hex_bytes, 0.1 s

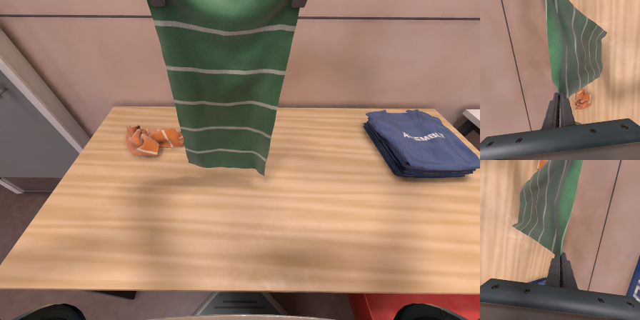R 110 81 456, 1 82 57, 0 -57 82, 3. L -152 80 458, 1 82 58, 0 58 -82, 4. Base. Head 0 50. Camera 1434, 0 77 64, 100 0 0

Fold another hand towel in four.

7E97FE801800800800FD08177FF7FD800800800FFF800800800800800
